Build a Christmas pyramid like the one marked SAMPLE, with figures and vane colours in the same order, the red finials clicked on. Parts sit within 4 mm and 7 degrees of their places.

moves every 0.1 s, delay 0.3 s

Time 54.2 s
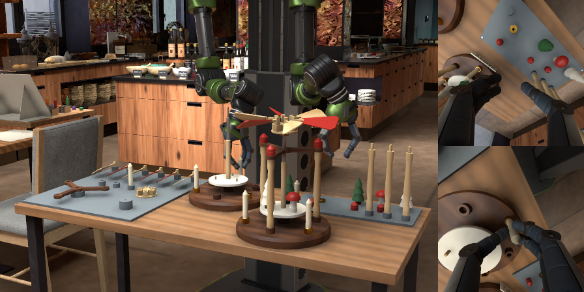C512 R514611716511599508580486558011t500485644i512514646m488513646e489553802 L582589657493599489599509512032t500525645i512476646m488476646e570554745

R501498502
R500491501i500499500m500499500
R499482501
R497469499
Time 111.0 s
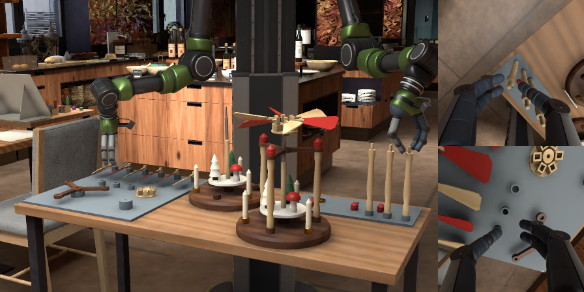C512 R407607723500600493505493400029t500476646i512522647m488522646e479534756 L624581636512599503405513470021t500520645i512481647m488481647e609524722

Lt500501500m500499500
Lt500495500i500504500m500504500
Lt500494500m500505500
Li500505500m500505500
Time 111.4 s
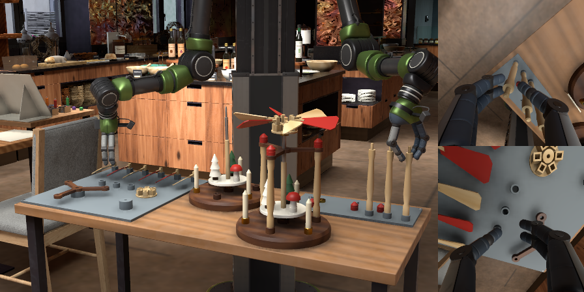C512 R407607723500600493505493400029t500476646i512522647m488522646e479534756 L624586636512599503405513470021t500520646i512481646m488482647e609524722

Lt500494500i500505500m500505500
Li500505500m500505500
Lt500498499i500501500m500501500
Lt500491495i500506497m500506497
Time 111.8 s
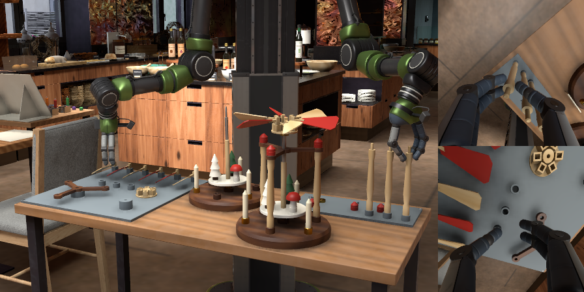C512 R407607723500600493505493400029t500476646i512522647m488522646e479534756 L624586636512599503405512470010t500514646i512486647m488486647e609524722

Lt500484492i500511495m500512495
Lt500481490i500514493m500515493
Lt500481490i500515493m500515493
Li500515493m500516493
Lt500482491
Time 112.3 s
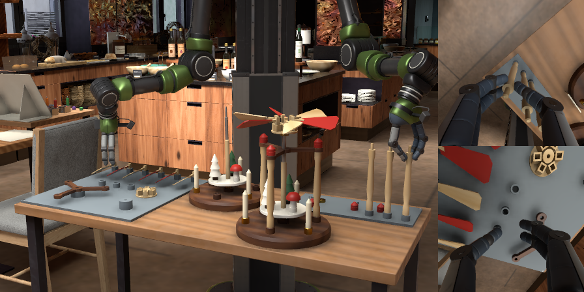C512 R407607723500600493505493400029t500476646i512522647m488522646e479534756 L624586636512599503405513470006t500511644i512487646m488488646e609524722

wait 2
L501492501
L501484502
L500474509
L499468519502499500500
L496469539504498501500
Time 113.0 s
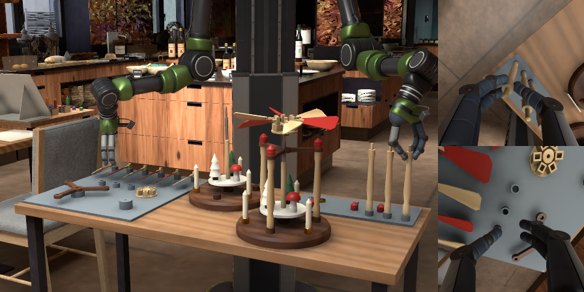C512 R407607723500600493505493400029t500476646i512522647m488522646e479534756 L624585636512599503405513470006t500511644i512488646m488488646e609524722

L490474556505497501500
L473479562506499500500
L454483557506502500500
L436486544505505499500
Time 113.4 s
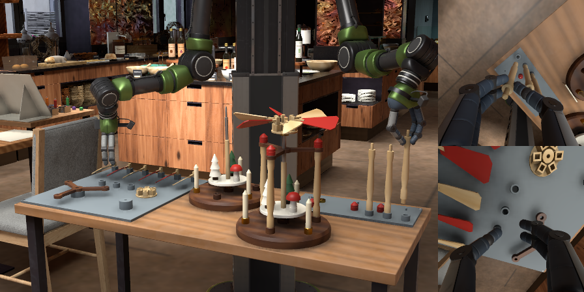C512 R407607723500600493505493400029t500476646i512522647m488522646e479534756 L623574646511599506406513469006t500511644i512488646m488488646e608527730

L426488533503508499500
L420490526502510499500
L419491522501511500500
L418491519500511500500
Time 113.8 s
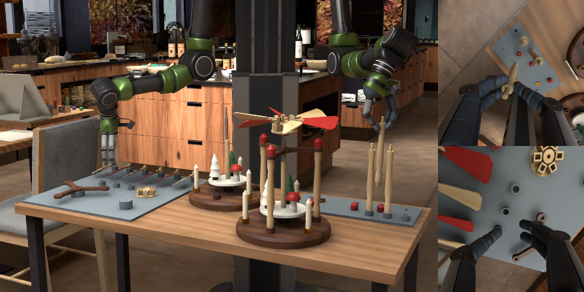C512 R407607723500600493505493400029t500476646i512522647m488522646e479534756 L609569660513599510405515472006t500511644i512488646m488488646e602531741

L417491515499511501500
L416491509499511501500
L416491504499510502500
L416490497498509502500
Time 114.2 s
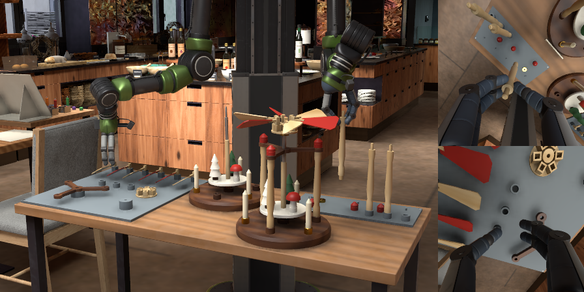C512 R407607723500600493505493400029t500476646i512522647m488522646e479534756 L582566667515598509403517484006t500511644i512488646m488488646e596533747

L416489493497508502500
L416489491497508502500
L416489493497508503500
L416492498497507503500
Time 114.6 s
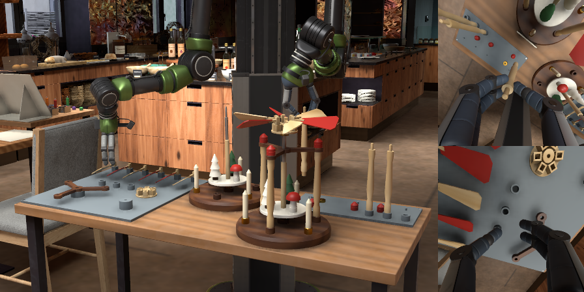C512 R407607723500600493505493400029t500476646i512522647m488522646e479534756 L551563667516599505401516496006t500511644i512488646m488488646e589531742

L416497504497507503500
L418506511498508503500
L423515517499508502500t500483492i500516493m500516492
L434524520499508502500
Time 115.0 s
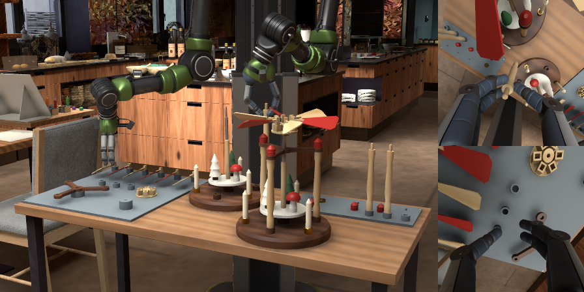C512 R407608723500600493505493400029t500476646i512522647m488522646e479534756 L527560665514599501401514503006t500511644i512488646m488488646e581529736

L447530520499507501500
L464530516499505501500
L479526511
L490517506
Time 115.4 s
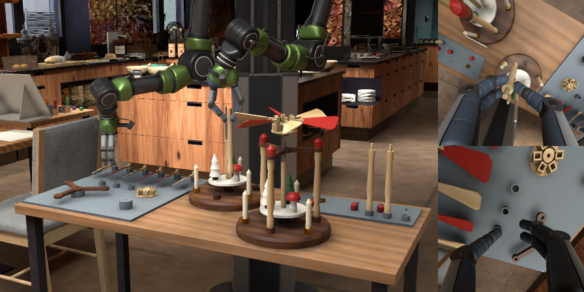C512 R407608723500600493505493400029t500476646i512522647m488522646e479534756 L500567671513599499402513513006t500511644i512488646m488488646e568524732

hold
hold
hold
hold
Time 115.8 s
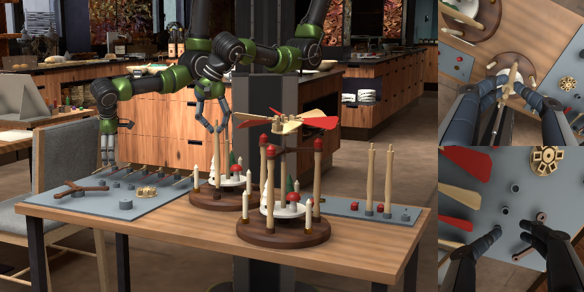C512 R407607723500600493505493400029t500476646i512522647m488522646e479534756 L495574673513599498402513515006t500511644i512488646m488488646e566524733

L501500501
L501502501
L501504501
L500505500
L500506500
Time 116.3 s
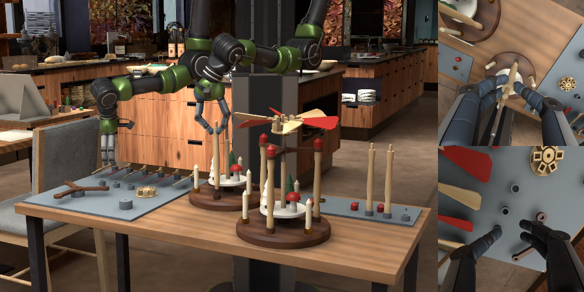C512 R407608723500600493505493400029t500476646i512522647m488522646e479534756 L494574674512599498402513515006t500511644i512488646m488488646e566524733

L500506500
L501507501
L501507501
L501507501
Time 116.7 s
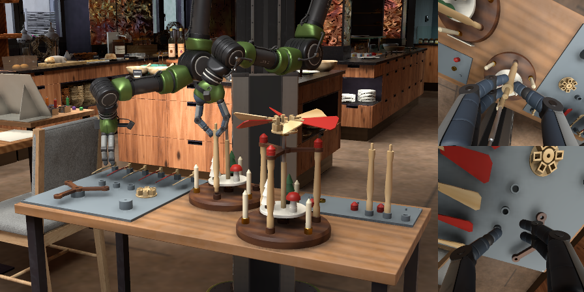C512 R407607723500600493505493400029t500476646i512522647m488522646e479534756 L494577673512599498402513515006t500511644i512488646m488488646e566524733

L502507501
L502506502
L501506502
L501506501
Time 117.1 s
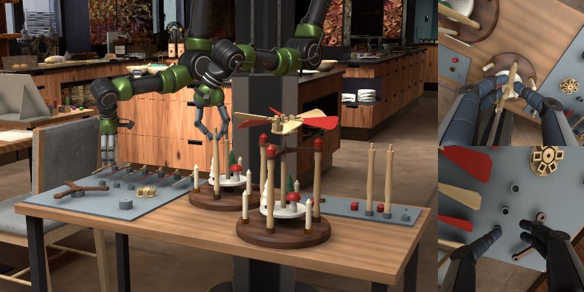C512 R407607723500600493505493400029t500476646i512522647m488522646e479534756 L494579673512599498402513515006t500511644i512488646m488488646e566524733

L501507501
L501505501
L501504501
hold
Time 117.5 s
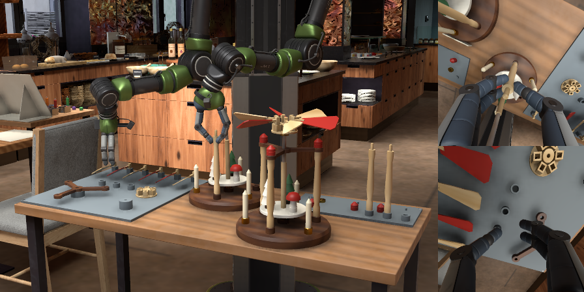C512 R407607723500600493505493400029t500476646i512522647m488522646e479534756 L494581673512599498402513515006t500511644i512488646m488488646e566524733

hold
L502499501
hold
hold
hold
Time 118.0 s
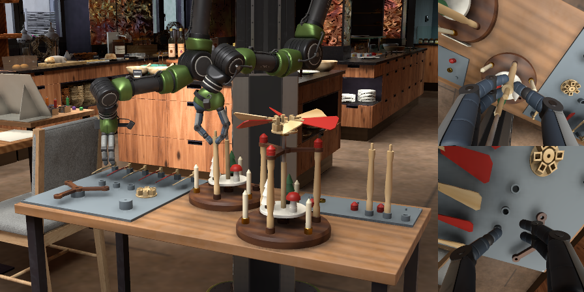C512 R407607723500600493505493400029t500476646i512522647m488522646e479533756 L494581673512599498402512515005t500511644i512488646m488488645e566523732

hold
hold
L501500502t500491497i500509497m500509497
L501501501t500499500i500501500m500501500
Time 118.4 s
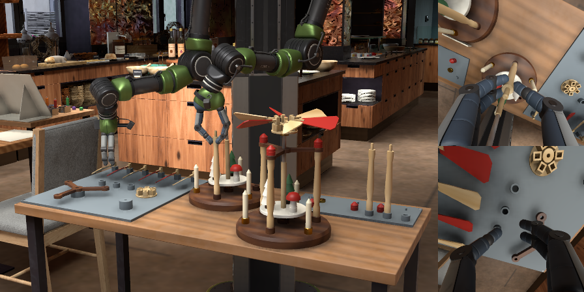C512 R407607723500600493505493400029t500476646i512522647m488522646e479534756 L494581673512599498402512515006t500511644i512488646m488488645e566524733

L501502501t500501500i500499500m500499500
Lt500502500i500497500m500498500
L502503501t500503500i500497500m500497500
L502500501t500507500i500494500m500493500
L502493501t500509500i500493500m500492500
L501483501t500507500i500495500m500495500
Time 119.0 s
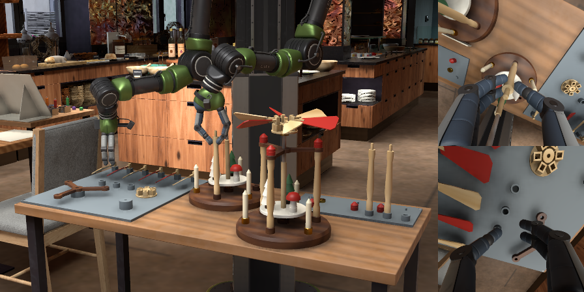C512 R407607723500600493505493400029t500476646i512522647m488522646e479534756 L494582673512599498402513515010t500513645i512486646m488486646e566524733

L501470501
L504460499
L522458493498497501500
L543462487496494502500
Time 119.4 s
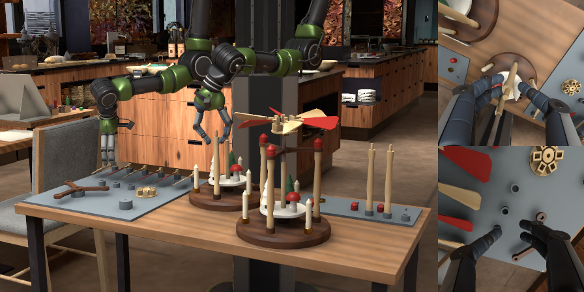C512 R407607723500600493505493400029t500476646i512522647m488522646e479534756 L494579673512599498402512515026t500522645i512479646m488479646e566524733

L561469485495492503500m500500501
L571474487494491503500
L576478490494490503500
L578482493494490502500
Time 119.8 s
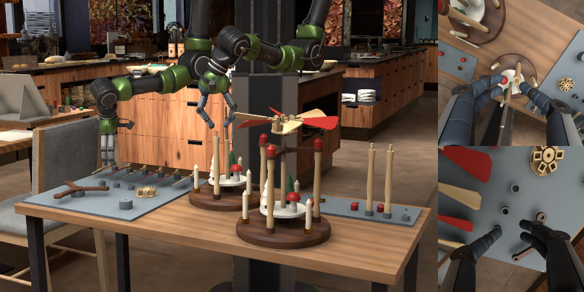C512 R407608723500600493505493400029t500476646i512522647m488522646e479534756 L500568671511599496401512512026t500522645i512479646m488479646e569525733

L578485494494490501500
L578489495495491501500
L578495493496491500500
L578502490497492500500
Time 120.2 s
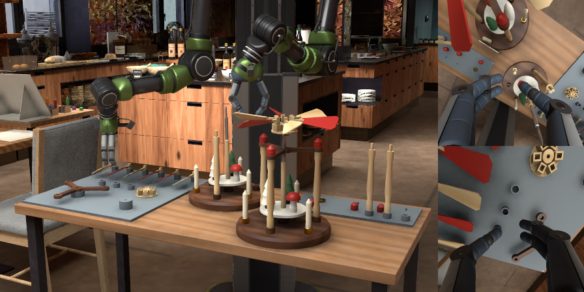C512 R407607723500600493505493400029t500476646i512522647m488522646e479534756 L524560667507599490400508501026t500522645i512479646m488479647e582530740

L577510486498493500500
L576516483500494500500
L574520479501494500500
L573522476502493500500
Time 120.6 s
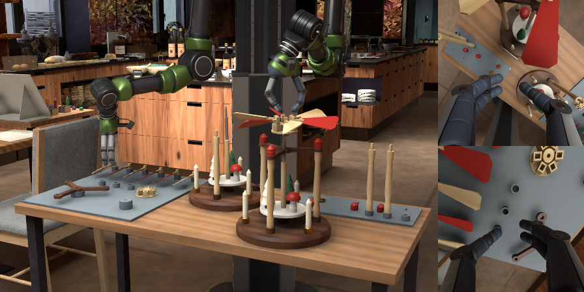C512 R407607723500600493505493400029t500476646i512522647m488522646e479534756 L549557664507599486401506490026t500522645i512479646m488479647e591533748

L572520474504493499500
L571518472506493498500
L571515471507493497500
L569513472508493497500
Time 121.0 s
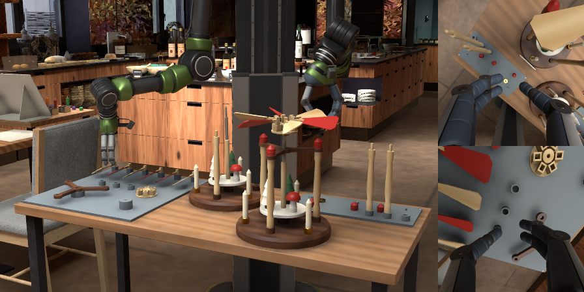C512 R407607723500600493505493400029t500476646i512522647m488522646e479534756 L574563657507599487402505483026t500522645i512479646m488479647e595533749

L564512476507494497500
L555513482507495498500
L540514489505496499500
L526514494503497499500
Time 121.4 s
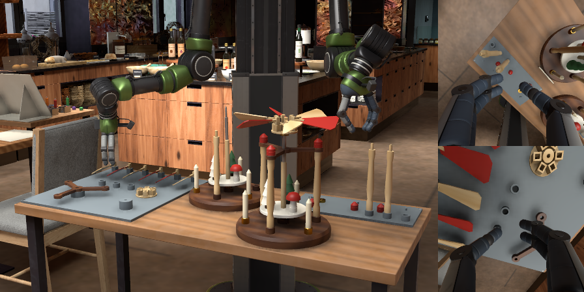C512 R407607723500600493505493400029t500476646i512522647m488522646e479534756 L600570646510599497404509475026t500522645i512479646m488479647e601530735

L514510498
hold
hold
hold
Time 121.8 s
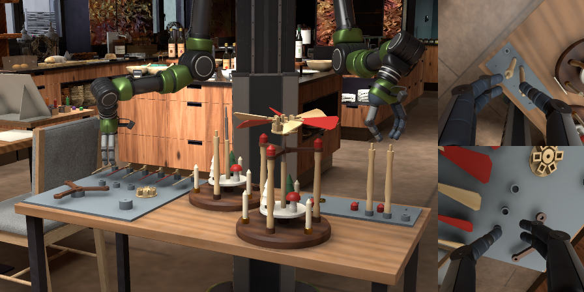C512 R407607723500600493505493400029t500476646i512522647m488522646e479534756 L613575642511599504405512471026t500522645i512479646m488479647e605527729

hold
L500507501
L500514500t500497501i500503501m500502500
L500520501t500496499i500503499m500505498
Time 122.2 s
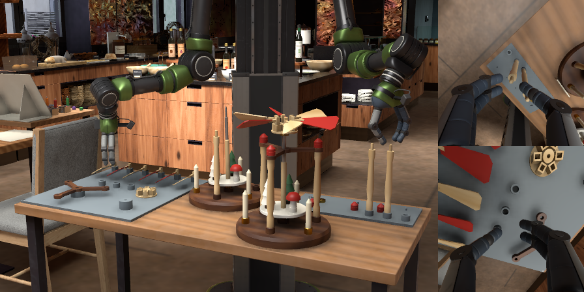C512 R407607723500600493505493400029t500476646i512522647m488522646e479534756 L614575642512599503405512471026t500522645i512479646m488479647e605527729

L501522500500500499500t500498500i500502500m500502499
L501521501t500494498i500505498m500506498
L500518501t500500501i500500501m500499501
L500511501t500501501
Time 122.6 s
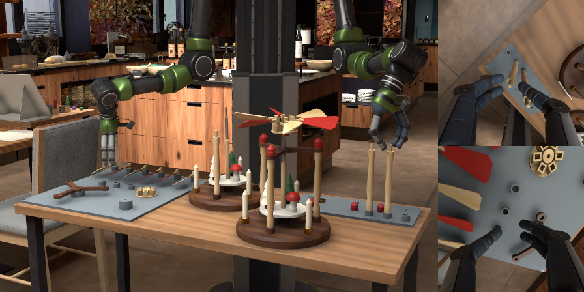C512 R407607723500600493505493400029t500476646i512522647m488522646e479534756 L614580641512599504405512471021t500520645i512481646m488481646e605527729

L500505501
hold
Lt500496500i500505500m500504500
Lt500495500m500505500
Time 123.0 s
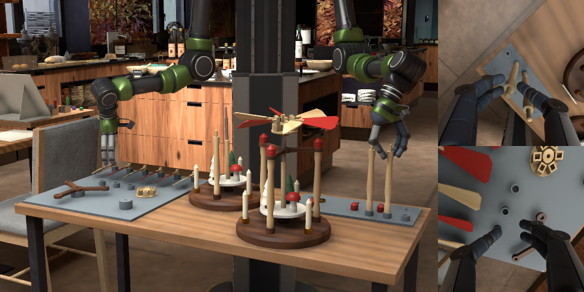C512 R407607723500600493505493400029t500476646i512522647m488522646e479534756 L614586641513599504405513471021t500519645i512481647m488482647e605527729

Lt500495500i500506500m500505500
Lt500495500i500506500m500505500
Lt500495500i500505500m500505500
Lt500493497i500505498m500506498
Lt500485493i500511495m500511495
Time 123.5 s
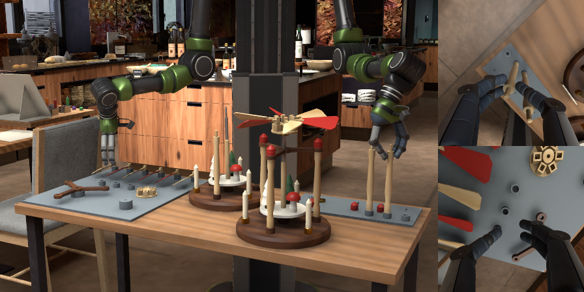C512 R407607723500600493505493400029t500476646i512522647m488522646e479534756 L614586641513599504405513471013t500515646i512486647m488485647e604527729

Lt500482490i500514493m500514493
Li500513494
Lt500483491i500514493m500514493
Lm500515493
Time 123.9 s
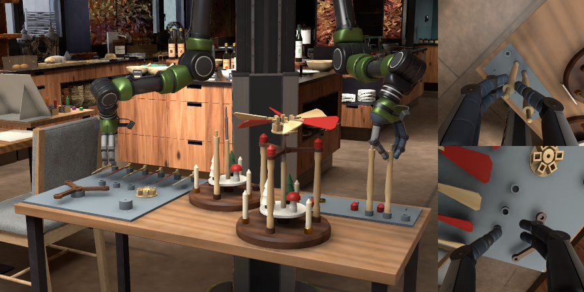C512 R407607723500600493505493400029t500476646i512522647m488522646e479534756 L614586641513599504405513471007t500513645i512488647m488487647e604527729

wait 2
L500493501
L500484502
L499472506
L497463514
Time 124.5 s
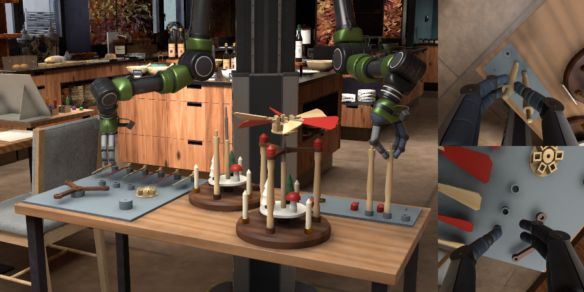C512 R407607723500600493505493400029t500476646i512522647m488522646e479534756 L614586641513599504405513471006t500512644i512489646m488488646e605527729

L491457530500501501500
L483457546501503501500
L467466554501505500500
L451476554501507500500
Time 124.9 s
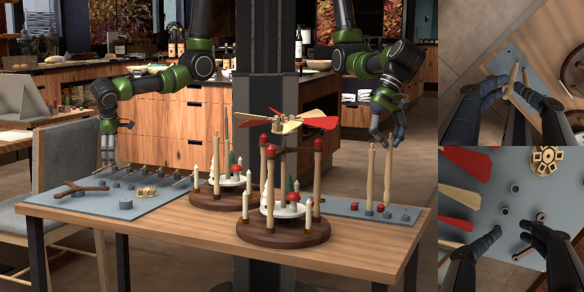C512 R407607723500600493505493400029t500476646i512522647m488522646e479534756 L613577644513599503405513471006t500512644i512489646m488488646e604528730

L437487550501508499500
L430495545501509500500
L428501542500510500500
L427504542500510500500
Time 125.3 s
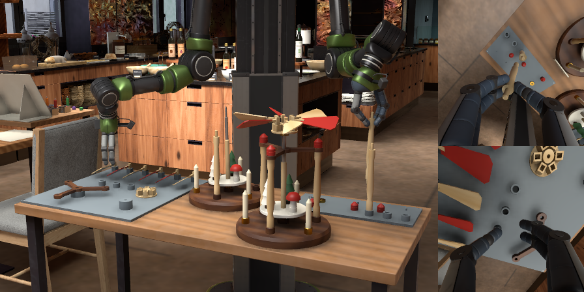C512 R407607723500600493505493400029t500476646i512522647m488522646e479534756 L599565662513599502403513478006t500512644i512489646m488488646e599533747

L428505544500511500500
L428505545500511501500
L428506544500512501500
L427506541500512502500
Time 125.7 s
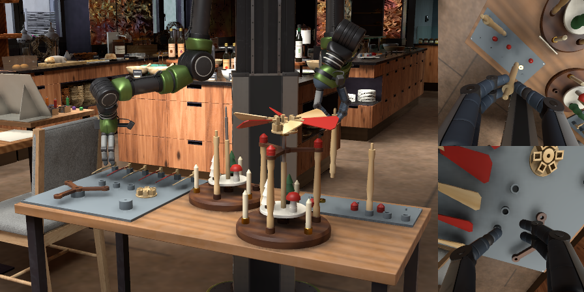C512 R407607723500600493505493400029t500476646i512522647m488522646e479534756 L578566674514599501402514487006t500512644i512489646m488488646e596534756

L425507535500512502500
L424507528500512502500
L429509522501510502500
L438511518501509501500
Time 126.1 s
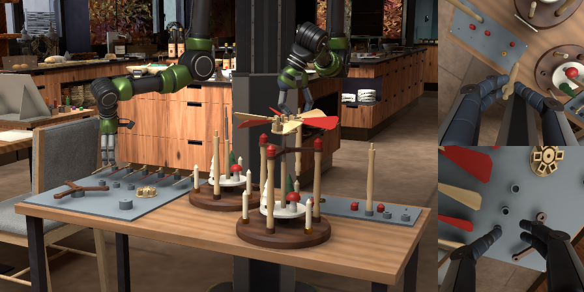C512 R407607723500600493505493400029t500476646i512522647m488522646e479534756 L554568688514599499401514501006t500512644i512489646m488488646e597534764

L455514513501506501500
L471515510
L485512506500502502500
hold
